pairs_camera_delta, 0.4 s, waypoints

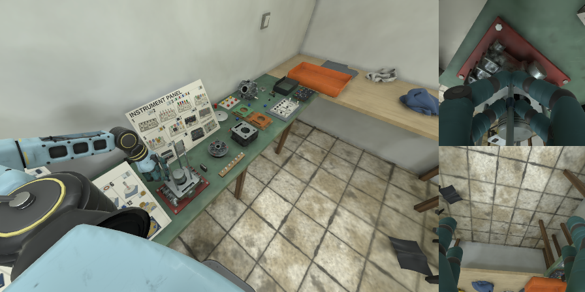R 482 171 283, 17 40 90, -85 -39 34, 112, tips 19 -66 131, 19 66 131, -19 66 131, -19 -66 131. L -233 119 658, 29 65 70, 6 -75 66, 0, tips 19 6 131, 19 -7 131, -19 -13 131, -19 10 131. Base. Head 31 49. Camera 1463, 0 -66 -75

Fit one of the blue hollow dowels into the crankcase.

R: position x=+0 y=+0 z=+0 thumb thumb_x=+0 thumb_y=+0 thumb_z=+0 index index_x=+0 index_y=+0 index_z=+0 middle middle_x=+0 middle_y=+0 middle_z=+0 ring ring_x=+0 ring_y=+0 ring_z=+0 | L: position x=+0 y=+16 z=+19 rotation rx=+0.4 ry=-0.4 rz=+0.3 thumb thumb_x=+0 thumb_y=-3 thumb_z=-1 index index_x=+0 index_y=+3 index_z=-1 middle middle_x=+0 middle_y=+6 middle_z=-2 ring ring_x=+0 ring_y=-6 ring_z=-2 | base forward=+0 left=+0 turn_left=+0.0 | head pan=-0.4 tilt=+0.0
